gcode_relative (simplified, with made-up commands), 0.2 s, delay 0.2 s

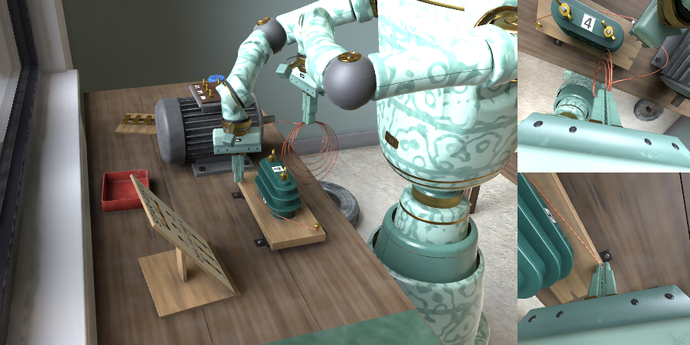R 500 -100 49, -1 7 -100, 97 -22 -2, 0. L 338 -66 200, 0 -1 -100, 17 -99 1, 1. Base. Camera 789 1014 716, -25 -83 -49, -96 29 0

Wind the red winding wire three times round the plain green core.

T1 G91 G1 X-3.6 Y1.8 Z-0.1 A-0.4 B0.1 C-0.6 S0.0
T2 G91 G1 X-1.9 Y3.5 Z-2.0 A0.2 B-0.1 C-1.0 S0.0
